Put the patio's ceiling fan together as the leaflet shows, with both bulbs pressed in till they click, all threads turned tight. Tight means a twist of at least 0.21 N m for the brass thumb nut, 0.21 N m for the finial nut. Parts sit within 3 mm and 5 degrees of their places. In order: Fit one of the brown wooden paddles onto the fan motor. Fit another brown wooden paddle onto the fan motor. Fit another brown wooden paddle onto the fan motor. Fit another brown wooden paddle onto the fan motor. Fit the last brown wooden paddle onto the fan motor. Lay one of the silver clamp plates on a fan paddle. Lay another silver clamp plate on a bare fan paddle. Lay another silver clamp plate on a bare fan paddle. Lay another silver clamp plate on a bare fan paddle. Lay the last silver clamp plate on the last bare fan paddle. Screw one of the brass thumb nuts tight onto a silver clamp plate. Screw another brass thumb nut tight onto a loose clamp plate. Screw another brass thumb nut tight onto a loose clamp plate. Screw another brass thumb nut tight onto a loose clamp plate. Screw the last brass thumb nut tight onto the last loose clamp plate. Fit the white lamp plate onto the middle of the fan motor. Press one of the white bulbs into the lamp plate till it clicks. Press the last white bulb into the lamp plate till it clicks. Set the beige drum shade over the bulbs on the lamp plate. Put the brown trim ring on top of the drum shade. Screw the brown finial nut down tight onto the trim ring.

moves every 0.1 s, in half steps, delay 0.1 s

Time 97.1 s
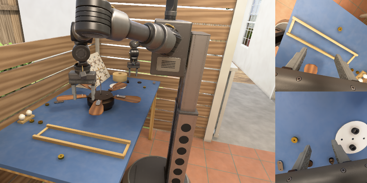C524 R502644664500600500401500483052e549538676 L442601440500600500400500496070e466512388

R602534581502518499500
R602534581500518500500
R604534581500518500500e547488494
R602532581500518500500e537492496
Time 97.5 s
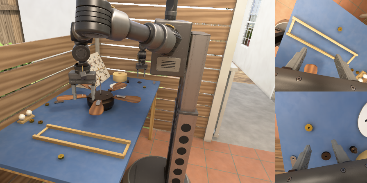C524 R522650680500600500400500495052e562534675 L442601440500600500400500496070e466512388

R602534581502518499500e525498498
R602532581502518499500
R602534581500518500500
R593538574501516502500e471510508
